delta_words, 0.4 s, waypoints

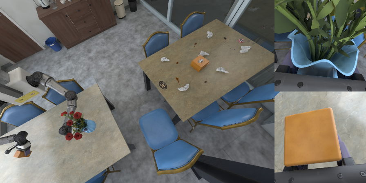R -1176 1054 -66, -14 64 -76, -98 0 18, 50. L -576 951 153, 96 3 26, 26 0 -96, 68. Base. Camera 1248, -11 90 42, 99 13 0

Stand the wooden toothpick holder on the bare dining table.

R right 2 tipaway 0 close 10 L right 1 up 1 tipaway 0 close 10 B499462500
